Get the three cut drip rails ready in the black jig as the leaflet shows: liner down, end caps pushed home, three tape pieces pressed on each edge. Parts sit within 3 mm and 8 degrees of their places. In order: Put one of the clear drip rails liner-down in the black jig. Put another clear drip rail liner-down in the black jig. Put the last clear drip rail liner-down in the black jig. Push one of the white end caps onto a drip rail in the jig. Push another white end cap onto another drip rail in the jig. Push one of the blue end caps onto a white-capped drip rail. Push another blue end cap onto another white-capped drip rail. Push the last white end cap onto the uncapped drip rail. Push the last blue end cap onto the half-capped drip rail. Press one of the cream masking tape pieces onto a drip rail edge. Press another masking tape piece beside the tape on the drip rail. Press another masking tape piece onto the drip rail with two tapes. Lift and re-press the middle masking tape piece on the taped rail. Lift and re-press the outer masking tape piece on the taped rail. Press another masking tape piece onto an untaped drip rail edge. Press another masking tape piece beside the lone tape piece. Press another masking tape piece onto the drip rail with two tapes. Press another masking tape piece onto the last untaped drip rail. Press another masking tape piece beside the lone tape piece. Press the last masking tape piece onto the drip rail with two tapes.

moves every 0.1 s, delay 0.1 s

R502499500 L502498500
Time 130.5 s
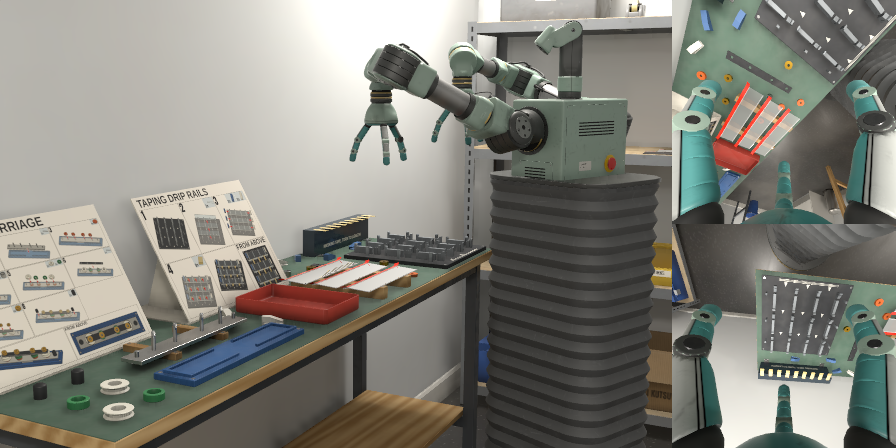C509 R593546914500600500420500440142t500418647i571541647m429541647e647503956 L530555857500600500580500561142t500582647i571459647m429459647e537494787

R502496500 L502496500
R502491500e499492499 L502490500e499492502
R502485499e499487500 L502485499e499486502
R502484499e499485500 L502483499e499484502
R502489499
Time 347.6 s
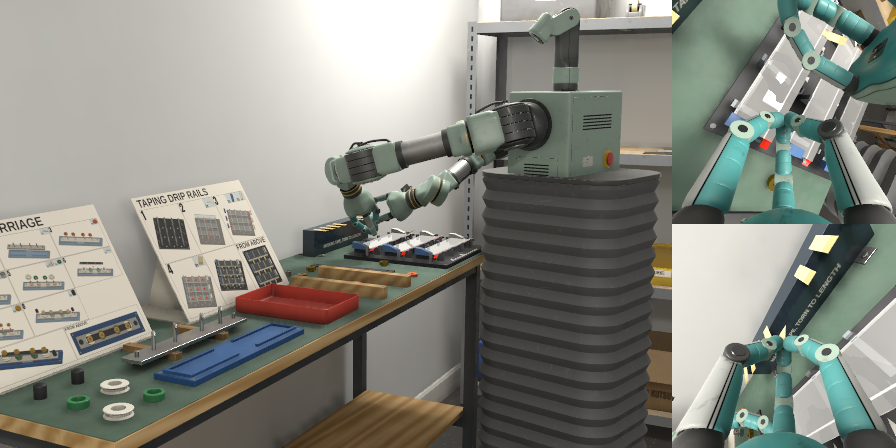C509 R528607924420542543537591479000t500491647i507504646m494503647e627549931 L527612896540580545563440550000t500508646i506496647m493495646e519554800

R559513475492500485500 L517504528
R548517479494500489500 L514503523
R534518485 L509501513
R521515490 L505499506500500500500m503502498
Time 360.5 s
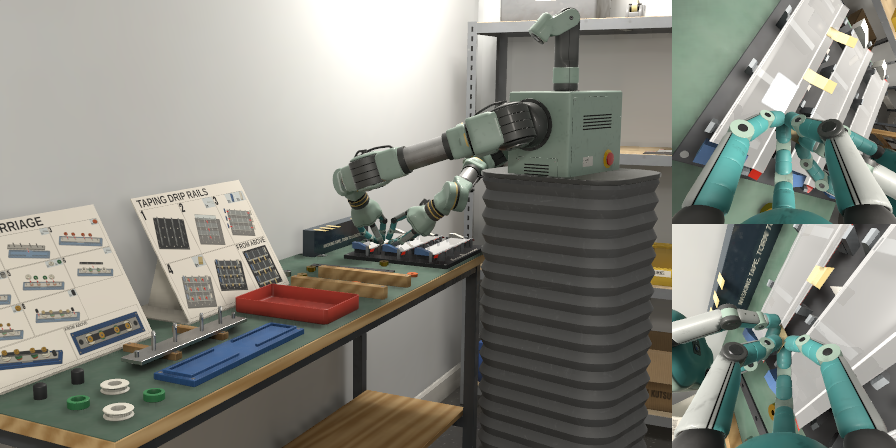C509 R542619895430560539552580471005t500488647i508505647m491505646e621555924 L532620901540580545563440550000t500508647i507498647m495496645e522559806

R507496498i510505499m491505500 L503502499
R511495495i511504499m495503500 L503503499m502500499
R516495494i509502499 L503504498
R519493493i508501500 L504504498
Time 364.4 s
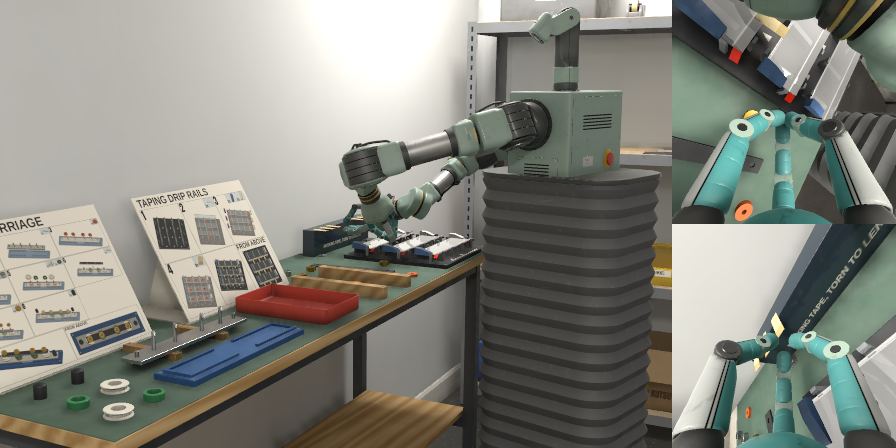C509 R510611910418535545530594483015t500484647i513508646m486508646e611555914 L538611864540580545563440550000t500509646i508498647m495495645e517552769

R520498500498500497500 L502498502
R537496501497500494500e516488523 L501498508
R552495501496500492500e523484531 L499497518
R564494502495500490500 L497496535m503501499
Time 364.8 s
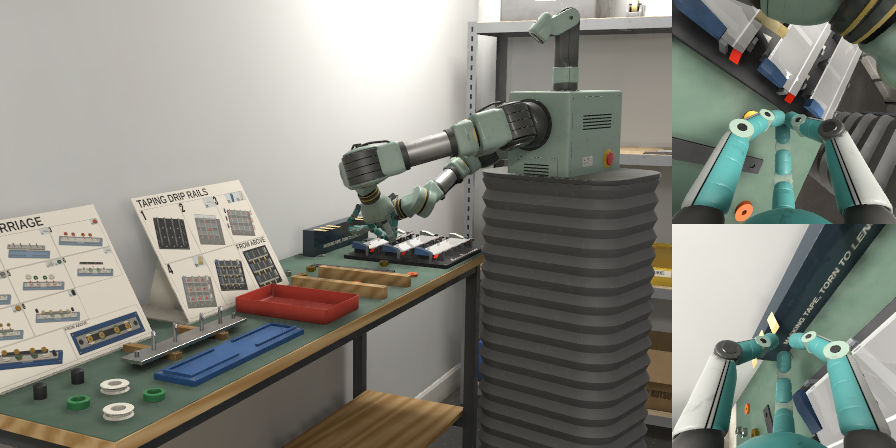C509 R515611910419538544533593482015t500484647i513508646m486508646e614553918 L538611865540580545563440550000t500509646i508498647m495495645e517552769

R569495501494500489500 L495495550i495504498
R571494502493501489500 L494494562
R571495501494501489500 L492494568i495504497
R564498501494500490500 L492495570m504501499
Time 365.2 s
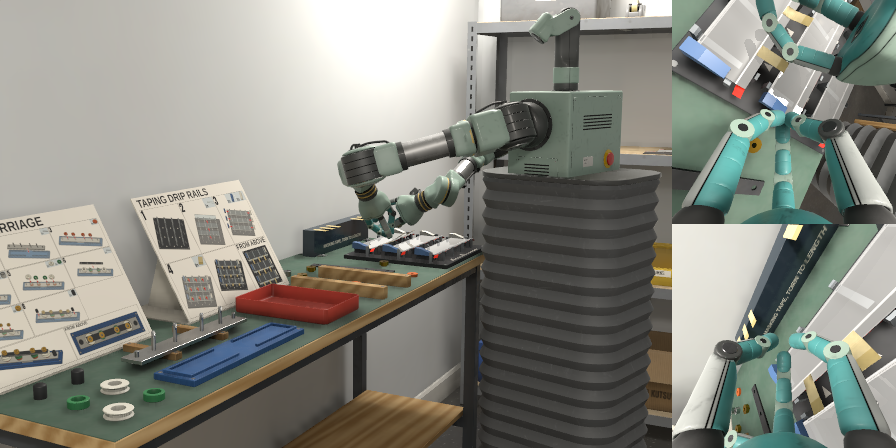C509 R535610910423549541543587476015t500484647i513508646m486508646e625548930 L537610879540580545563440550000t500509646i508498647m495495646e517553783

R555502501495500491500 L492494570
R537509501497500493500e518496512 L493495569
R522515501e508503504 L494496566
R509516501499500498500 L497501556
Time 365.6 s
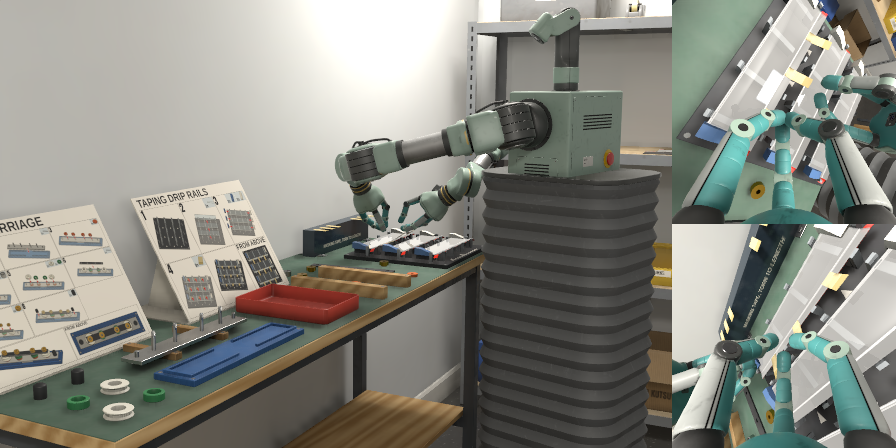C509 R554611911429559538551581471015t500484647i513508646m486508646e635545937 L534609901541580544563440550000t500509646i508499647m496495646e520553806

R503514501 L499507545
R501508500 L503513531
L506516521
L507515512
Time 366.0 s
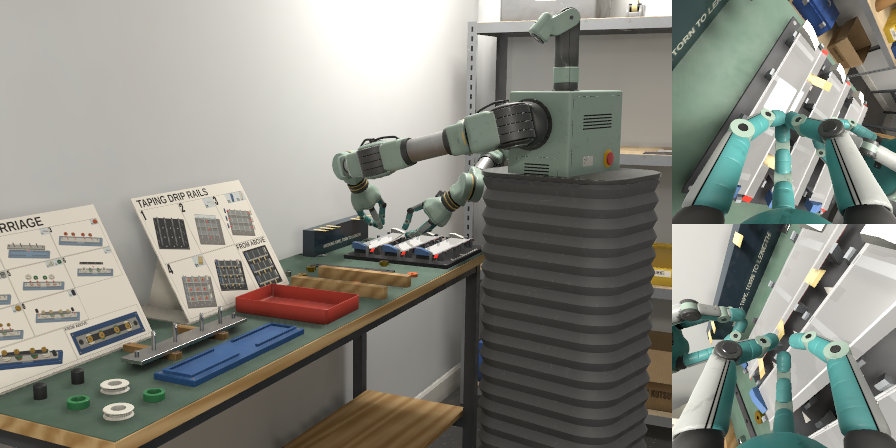C509 R556616912430560538553580471015t500484647i513508646m486508646e636547937 L533611918541580544563440550000t500509646i508499647m496495646e528553824

L506511507
L504506503
L502503501
hold
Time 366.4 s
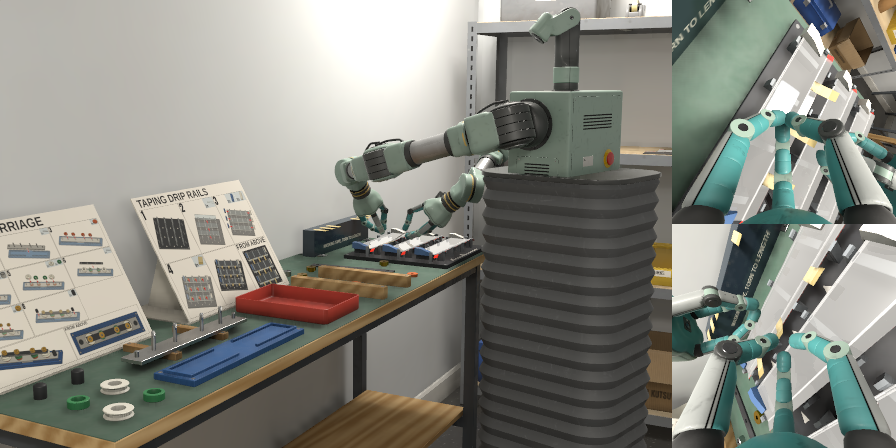C509 R556616911430560538553580471015t500484647i513508646m486508646e636547937 L534616922540580545563440550000t500509646i508499647m496495646e531555829

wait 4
R500498499 L501498498
R500498498 L501498497
hold
Li495503497
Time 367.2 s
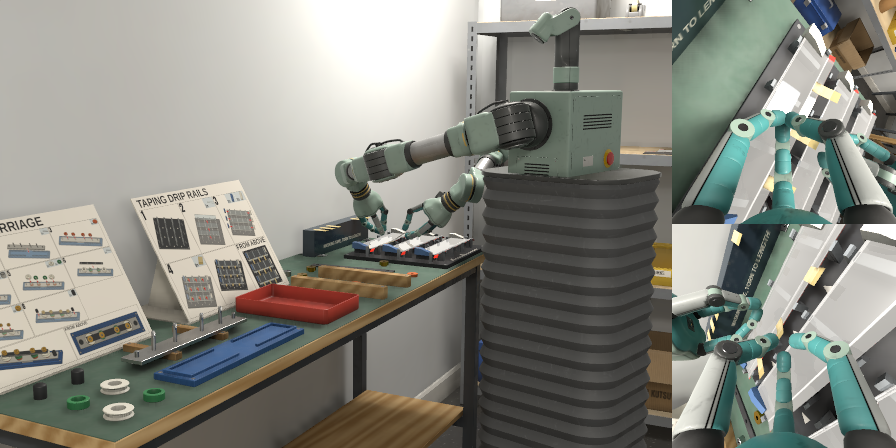C509 R555616911430561538553580471015t500484647i513508646m486508646e636547937 L534616922540580545563441550000t500509646i508499647m496495646e532556829

hold
L502498498
hold
R500499499
R498500500500502500500 L502501500
R495502501500504500500 L503504501
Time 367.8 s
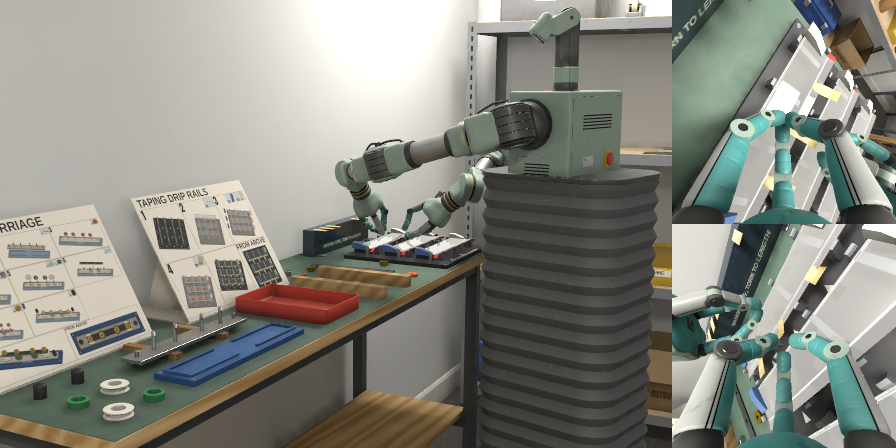C509 R555616911430560538553580471015t500484647i513508646m486508646e635547937 L534616921540580545563441550000t500509646i508499647m496495646e531556828

R491504502500505500500 L504507501
R490506503500504499500 L504508501m503501498
R491506504 L503508500
R493505503 L503507500i496503497
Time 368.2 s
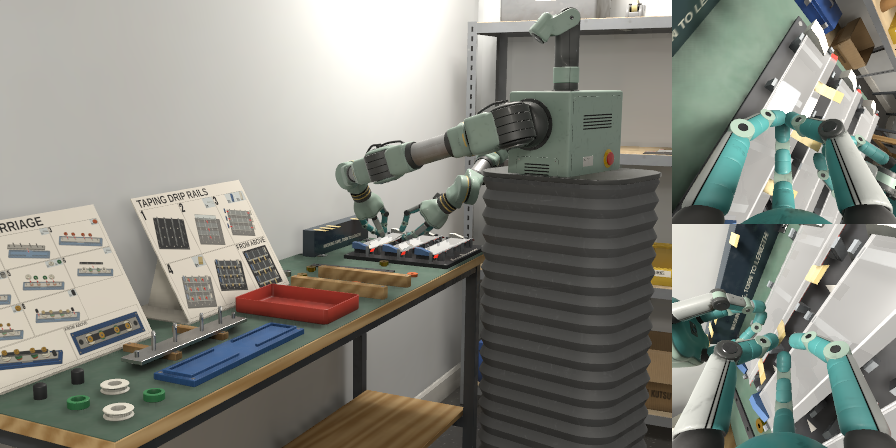C509 R553617912432561541552579468015t500484647i513508646m486508646e633549935 L535618922540580545563441550000t500509646i508499647m496495646e532557829

R496502502500501500500 L502506499
L502505499
R500499500
hold
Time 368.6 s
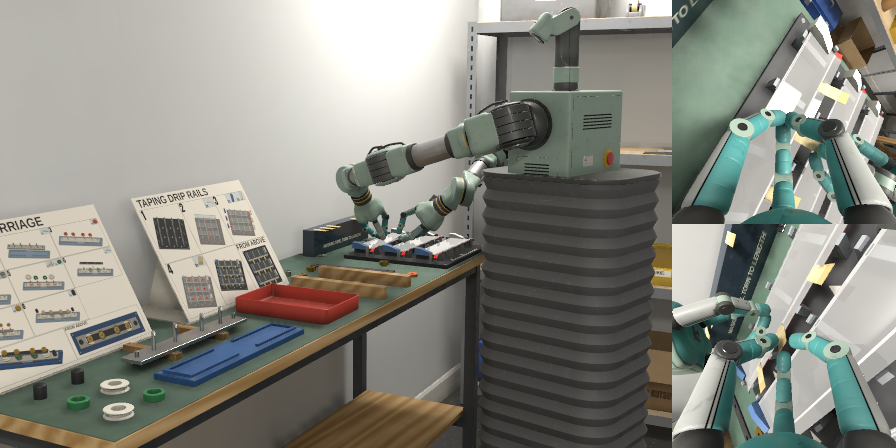C509 R551619913433561542552579468015t500484647i513508646m486508646e632549934 L535620922540580545563440550000t500509647i508499647m496497645e533558830

Lm502499500
Rt500504500i497498500m503498500
Rt500505500i496498500m504498500
Rt500505500m504498500
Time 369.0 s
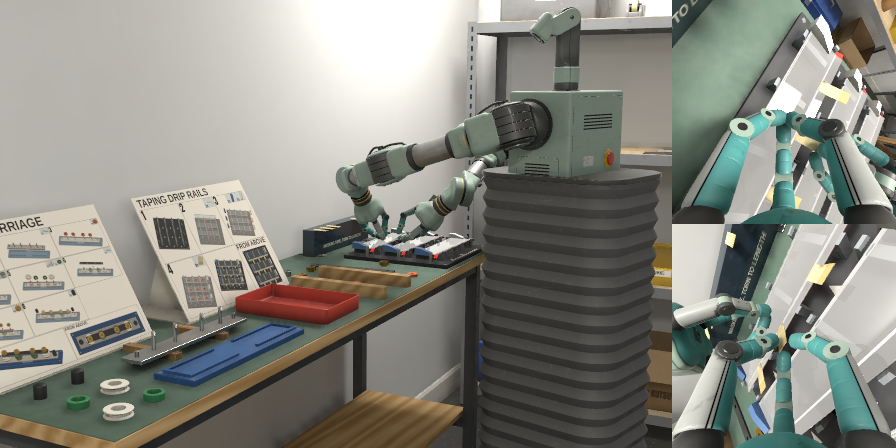C509 R551619913433561542552579467012t500486647i513507647m487507647e632549934 L535621922540580545563440550000t500509647i508500646m496497645e534558830

Rt500505500i495497500m505498500
Rt500505500i496497500m504498500
Rt500505500i496497500m504497500
Rt500500499m505497500
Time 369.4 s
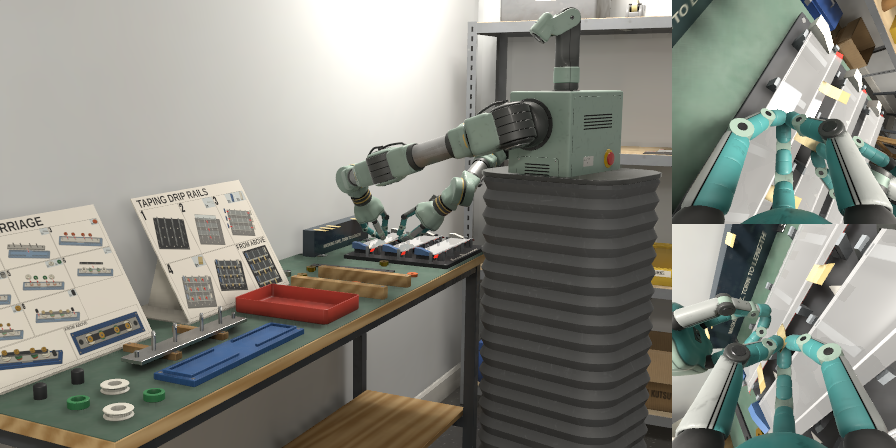C509 R551619913433561542552579467003t500491647i508505647m492505647e632549934 L535621922540580545563440550000t500509647i509500646m496497645e534558830

Rt500504498i496497498m504497498
Rt500508495i491495494m508495494
Rt500513494i486493491m512493491
Rt500513493i487492491m513492490
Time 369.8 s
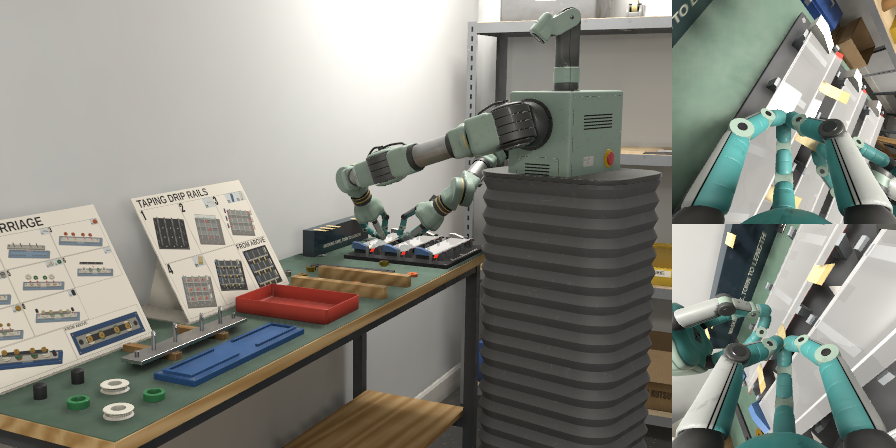C509 R551619913433561542552579467000t500491647i507504647m494504647e632549934 L535621922540580545563440550000t500509647i508500646m496497645e534558830

R501498499t500512494i487492491
R501497499t500511494
R500495500m512492492
R500493500
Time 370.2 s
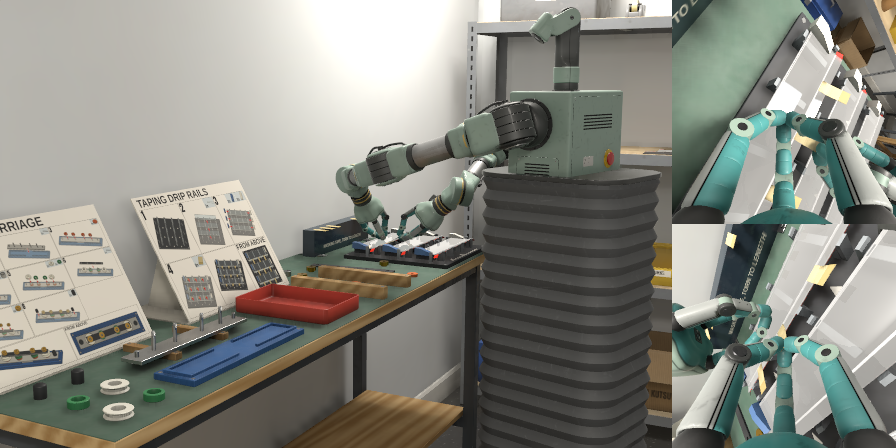C509 R551619913433561542552579467000t500492646i506504646m494504646e632549934 L535621922540580545563440550000t500509647i508500646m496497645e534558830

R500492500
R500492500
R500492501 Lt500497498i496502498
R499493501 L502501498
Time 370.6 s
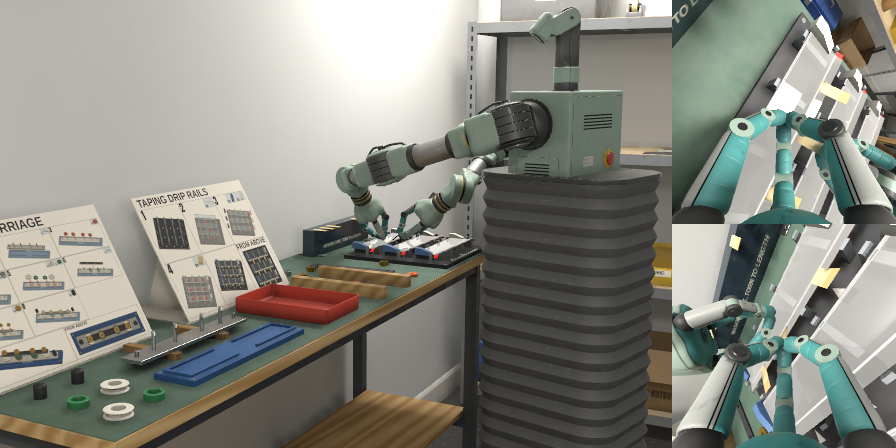C509 R550617913433561542552579467000t500492646i506504646m494504646e632548935 L535621922540580545563440550000t500509647i509500646m496497645e534558830

R499494502501497501500 L502497498
R499497502501495502500 L502492498
R500498502501495502500 L501486496m501499500
L500481493
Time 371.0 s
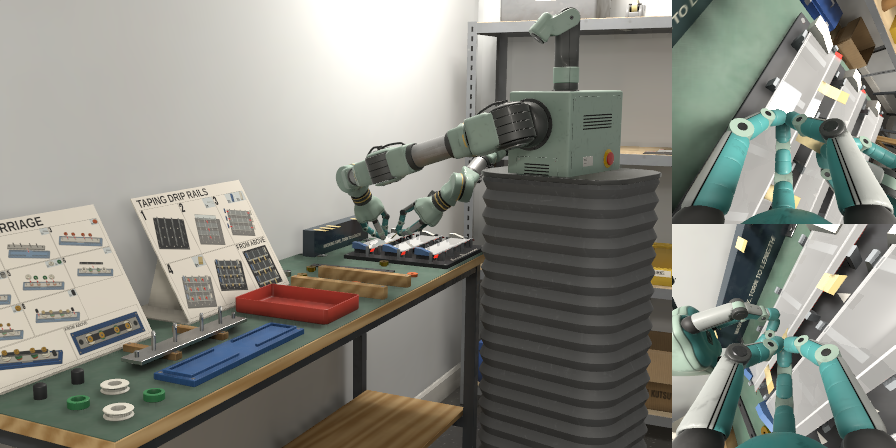C509 R549616914431560540552580470000t500492646i506504646m494504646e632547935 L535620922540580545563440550000t500510646i509499647m496496646e533558830

R502498499501498501500 L499481483m502500499
L498485473
L496490464
R501499499500500500500 L495493462
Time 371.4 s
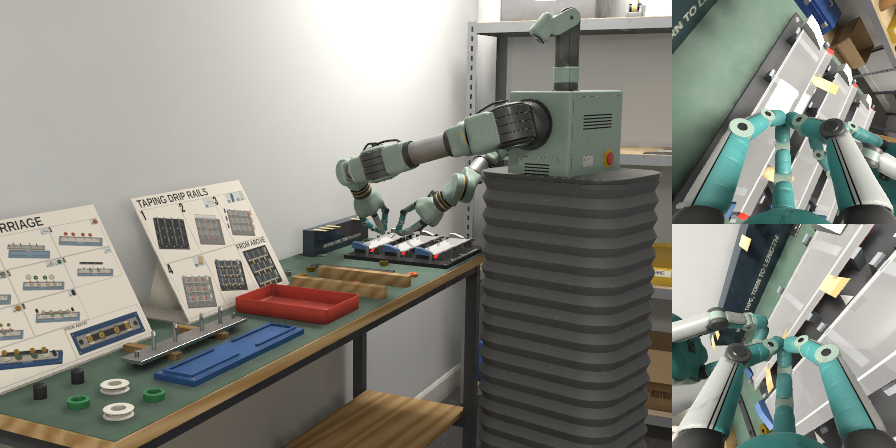C509 R550615914429559539552581471000t500492646i506504646m494504646e633547936 L534615917540580545563441550000t500509646i508499647m496495646e529555824

L496495465
L498496471
L499497481t500496499
R501499500
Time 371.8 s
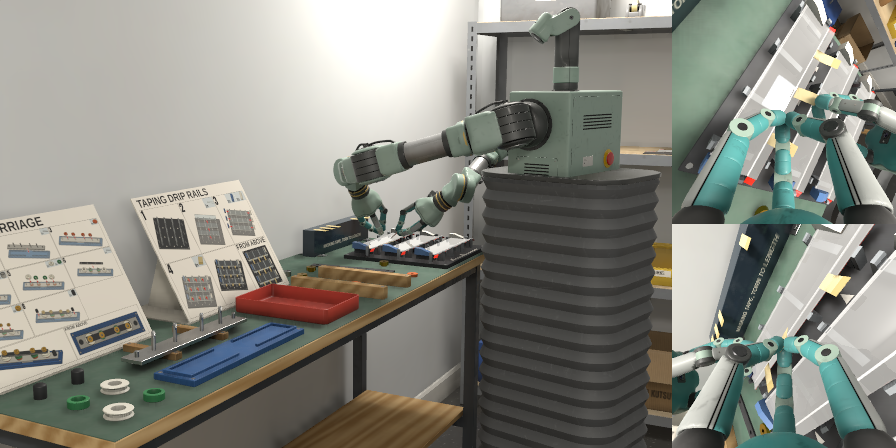C509 R549615914429559539552581471000t500492646i506504646m494504646e634547936 L532614906540580545563441550000t500509646i508499647m496495646e523555812

L501498497
Lm503501499
hold
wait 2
R503502498500501500500 L507500508
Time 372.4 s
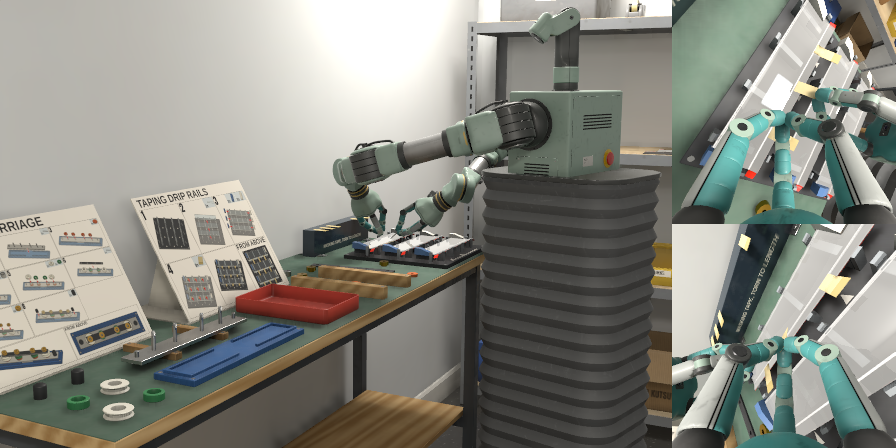C509 R549616914429559539552581471000t500492646i506504646m494504646e633547936 L532613905540580545563440550000t500509647i508499647m496495646e522555810

R504505497501502500500 L512502517
R505507496501502499500 L519505526
R505507497 L522506531
R504506498501501500500 L521507529
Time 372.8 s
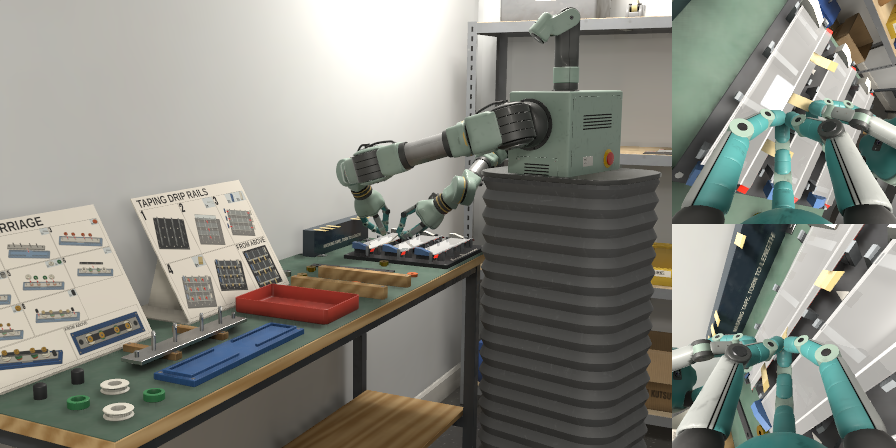C509 R550617913430559540552581471000t500492646i506504646m494504646e633549935 L536615911540580545563440550000t500509647i508499647m496495646e524556814

R504505498 L518508523
L513508515
L509507508
L506505503
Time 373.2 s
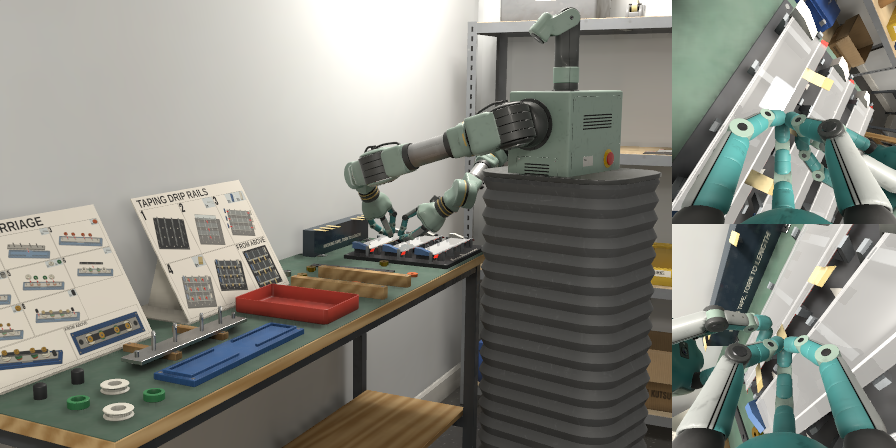C509 R551619913430559541551581471000t500492646i506504646m494504646e633551935 L541618918540580544563441550000t500509647i508499647m496495646e529557822

L504504500
hold
L503501499
hold
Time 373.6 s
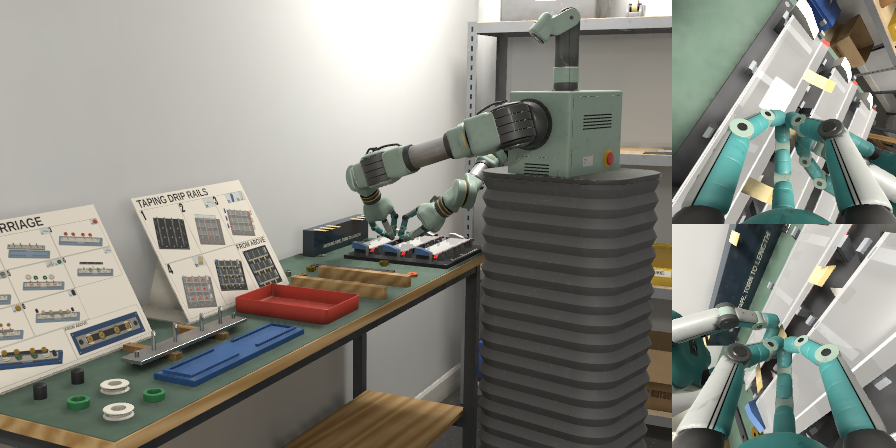C509 R551619913430559541551581471000t500492646i506504646m494504646e633551935 L542619919540580545563441550000t500509647i508499647m496495646e530559824

hold
Lm504501498
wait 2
Rt500506497i493496496m506496496 L501498498
R501498499t500499500i499500500m501500500
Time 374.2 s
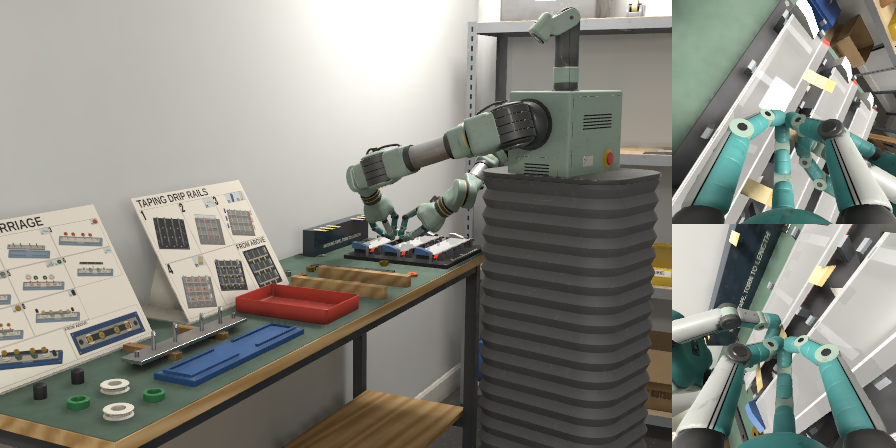C509 R551619913430559541551581471000t500492646i506504646m494504646e633551935 L542620919540580545563441550000t500509647i509499647m496495646e530559824

R501497499t500498500i501501500m499501500
Rt500497500i503501500m498501500
R501496499t500497500i504502500m497502500
R503496498t500493500i508504500m493503500
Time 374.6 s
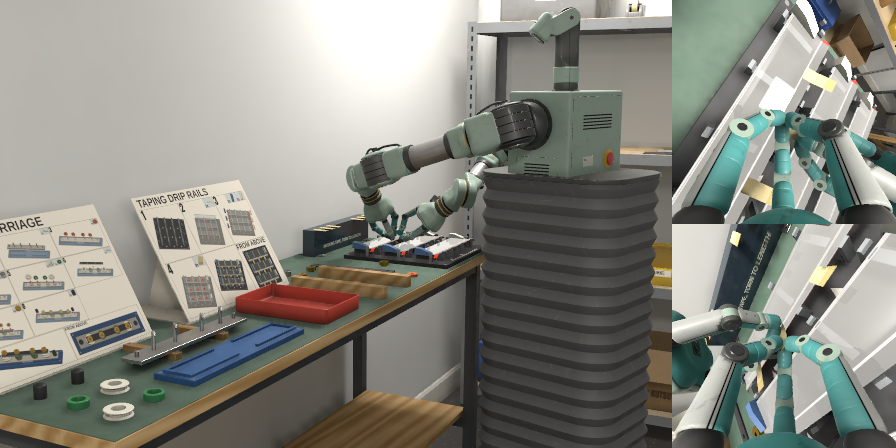C509 R551619913430559541551581471003t500489647i507505646m492506646e633551935 L542619919540580545563440550000t500509647i509499647m496495646e530559823

R507496497t500493500i509505500m493503500
R511496495i510505500
R514495493i508504500
R515494492m498501500
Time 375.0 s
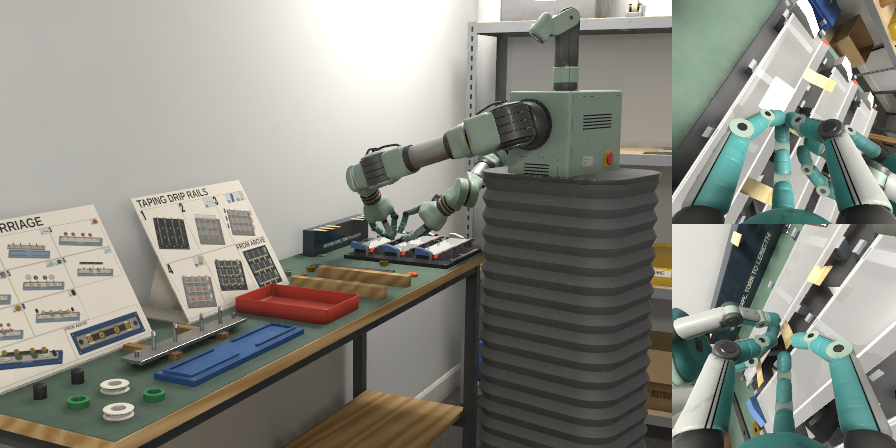C509 R553618912430559541551581471019t500482647i516510646m486508646e634550935 L542619919540580545563440550000t500509647i509499647m496495646e530559823

R513489493
R510485495i501500501e501490503
R505486497i499499501e499490502
Ri498499501
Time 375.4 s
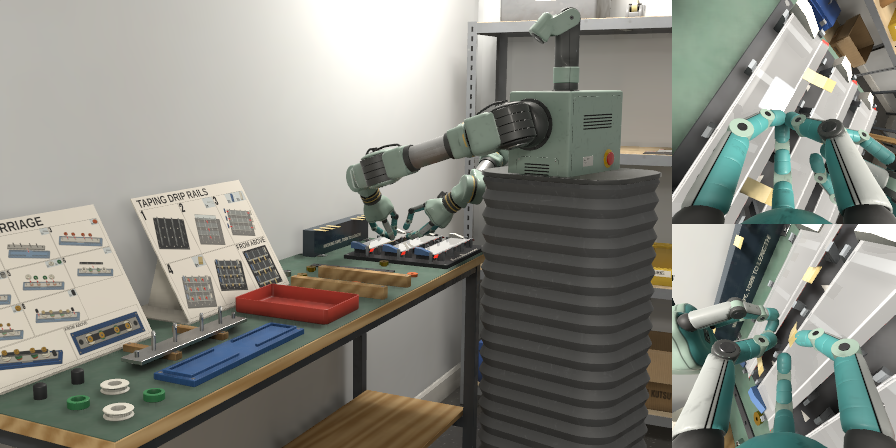C509 R557615910430559541551581471023t500482647i520511647m485509646e635550936 L542619919540580545563441550000t500509647i509499647m496495646e530559823

Ri497498500
Ri497498500
Ri497498500
hold
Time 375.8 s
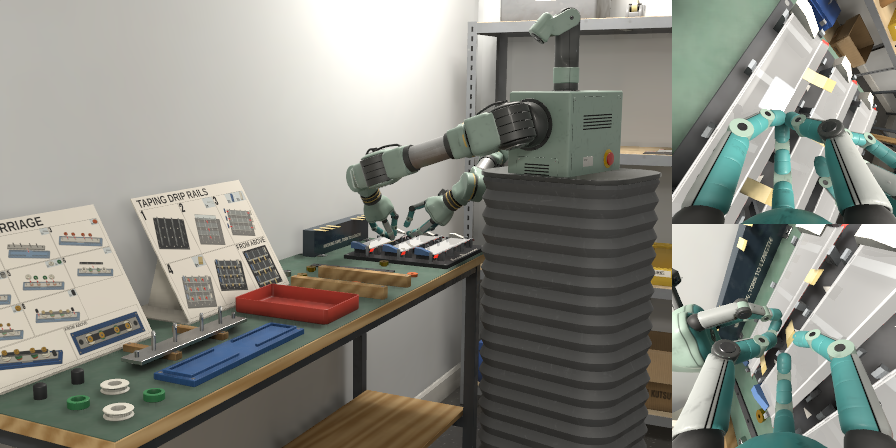C509 R557614910431559541551581471021t500482647i517510647m485509646e635548936 L542620919540580545563441550000t500509647i509499647m496495646e530559823

Ri498499499
hold
hold
hold
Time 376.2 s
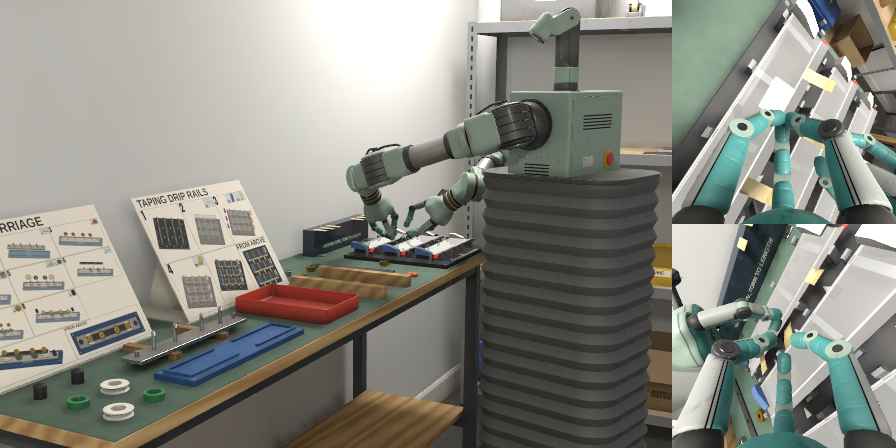C509 R557614910430559541551581471019t500482647i515508646m485509646e635548936 L542619919540580545563441550000t500509647i509499647m496495646e530559823

hold
Ri500501500 L501495499m504501499
R501498499t500501500 L501490499
R500496499499501500500t500504498i496498498m504497498 L498486495
R497493500497502501500t500508497i491495496m509495496 L495484489
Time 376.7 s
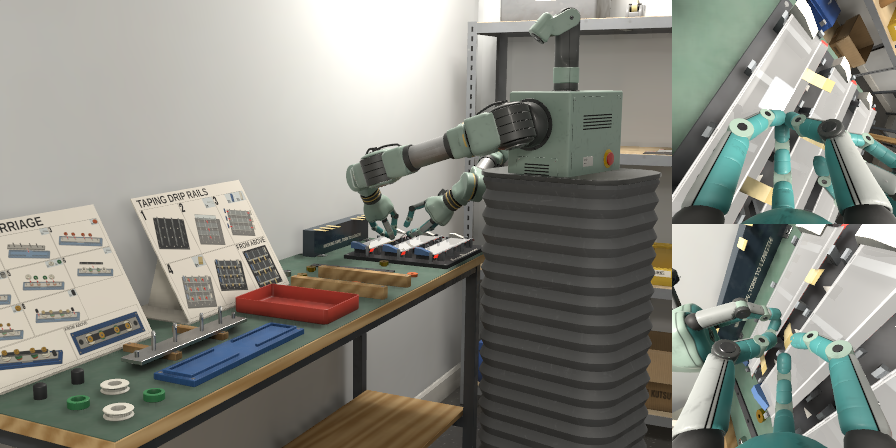C509 R557614910430559541551581471019t500482647i515509646m485509646e635548936 L542619919540580545563440550000t500509647i509499647m496495646e529558823

R492491502494505503500t500511495i487492493m513492493 L488486480
R486491503492507504500t500508496 L483489473
R483494504490509505500t500495503i507504504m494503504 L480493468
R482498504490509505500t500492504 L479495467
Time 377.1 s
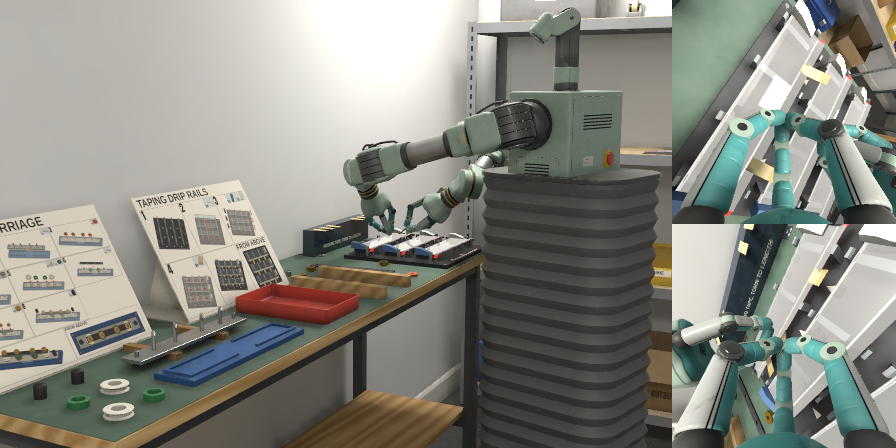C509 R555612911431559541548580465000t500490643i506504642m493504642e635548936 L539615914540580545563441550000t500509647i509499647m496495646e526556818

R487502503491507505500t500492504i507504504 L482496471
R492504502493506504500t500497501m496503502 L487496478
R497504501m498502501 L493497487
Rt500501499
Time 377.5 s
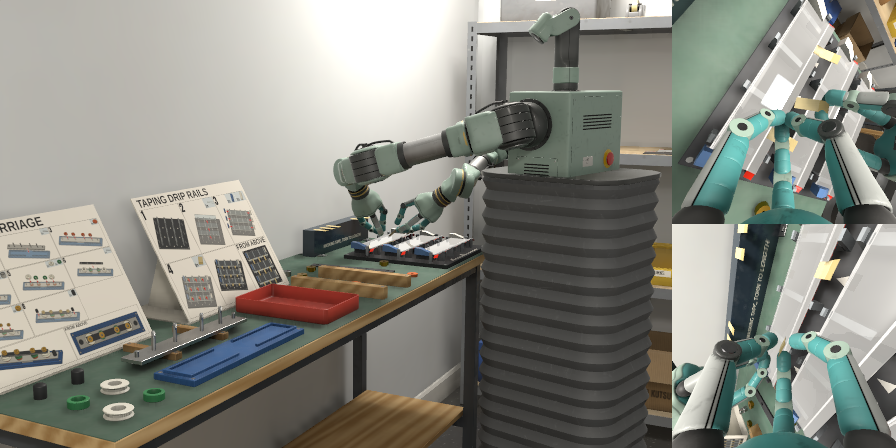C509 R549612912431560541541578453016t500483647i513508646m486508647e634550935 L532613905540580545563440550000t500509647i509499647m496495646e522555809

hold
Rt500501500
L501499499
Rm500500499
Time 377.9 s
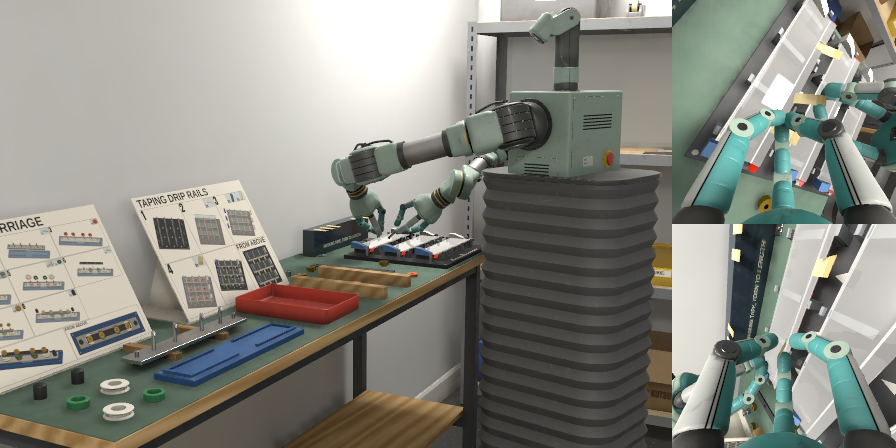C509 R549613912432560541539578451016t500484646i513508646m485509647e634551935 L531613903540580545563440550000t500509647i509499647m496495646e522555808

Rm500499499 Lm503501498
hold
Rm500499500
hold
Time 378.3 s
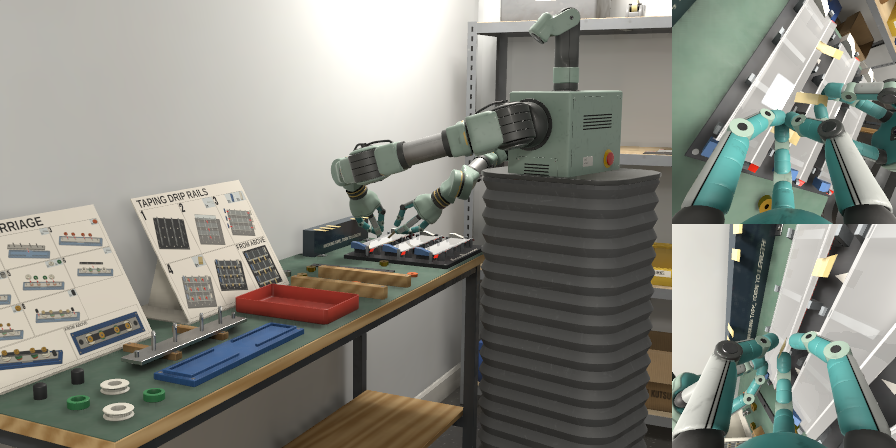C509 R549613912432560541539578451016t500484647i513508646m485508646e634551935 L531613903540580545563440550000t500509647i509499647m496495646e521555808

hold
Rm501500500
hold
hold
R502500501503501500500
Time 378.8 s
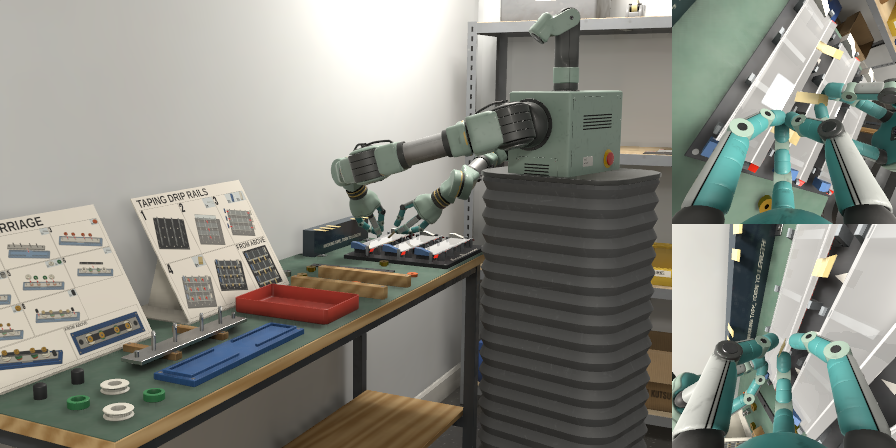C509 R549613912432560541539578451015t500484647i513508646m486508646e634551935 L531613903540580545563440550000t500509647i509499647m496495646e522555808

R503501501507502501500
R504504502512504501500
R505505501516506501500 L501498500
R505506502518507501500
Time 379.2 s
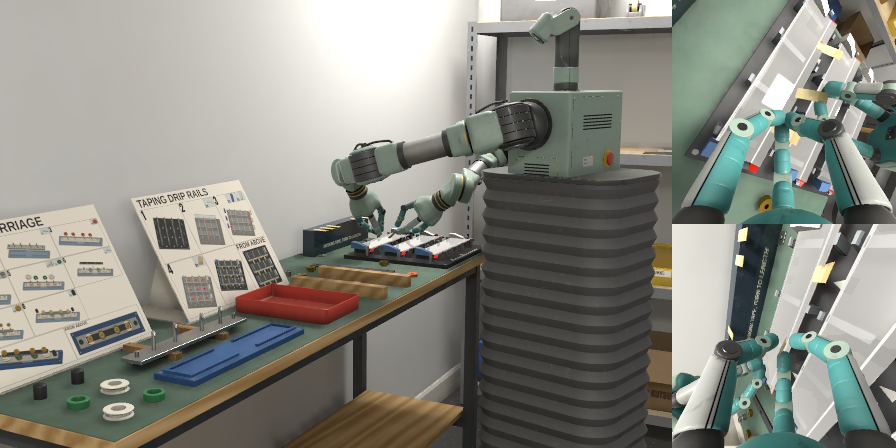C509 R549614913432556548537582456015t500484647i513508646m486508646e633553934 L531613903540580545563441550000t500509647i509499647m496495646e522555808

R506506502519507502500
R505505502517506502500
R505504501514505502500 L502499500
R503502501509503501500m500500501
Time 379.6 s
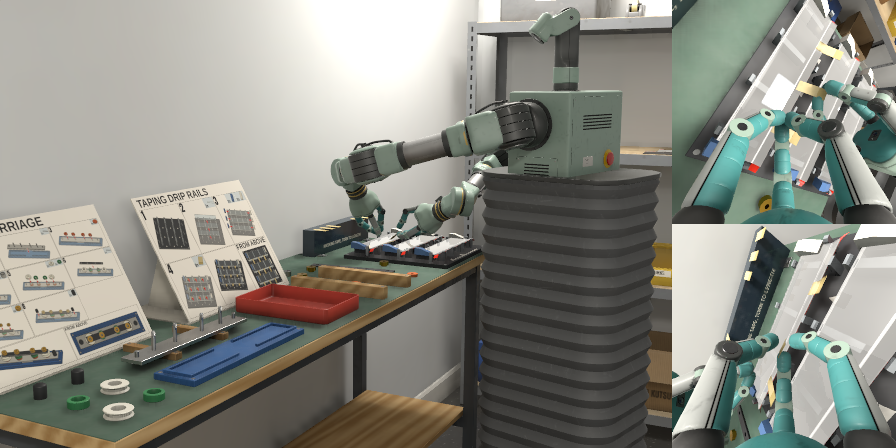C509 R551616914436544562534590471015t500484647i513508646m486508646e629561928 L531613903540580545563440550000t500509647i509499647m496495646e522555808

hold
R502499500
hold
hold
Rm500500499
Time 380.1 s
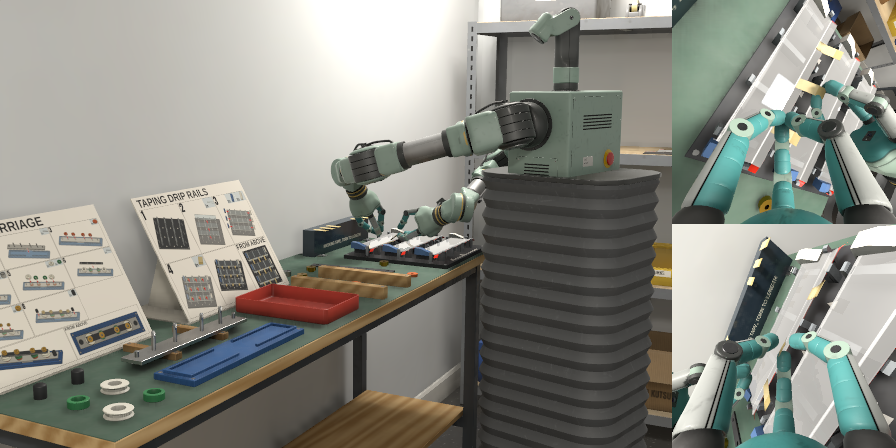C509 R551616914437540566533591476015t500484647i513508646m486508647e628564926 L531613903540580545563440550000t500509647i509499647m496495646e522555808

hold
hold
hold
hold
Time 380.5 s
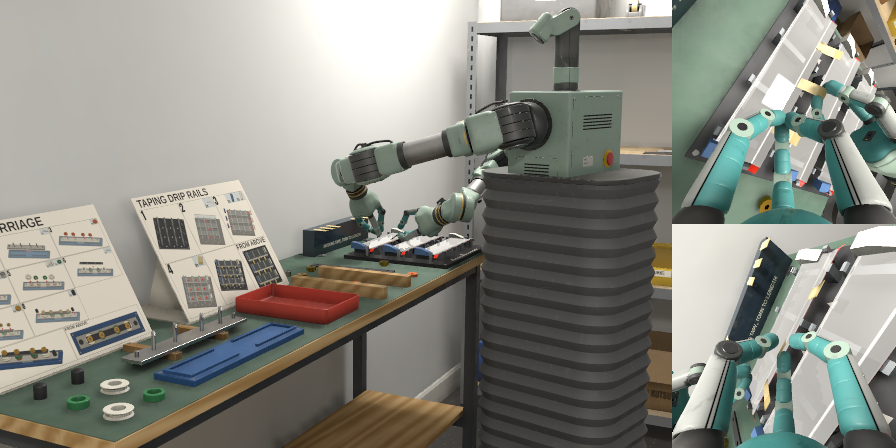C509 R551616914437540566533591476015t500484647i513508646m486508646e628564926 L531613903540580545563440550000t500509647i509499647m496495646e522555808

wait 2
R501499500499500496500 L507500507501497501500
R501499500497500493500e494486502 L512501516501494502500
R501499500495500490500 L519503525502491503500
R502500500494500490500 L521504530502490503500
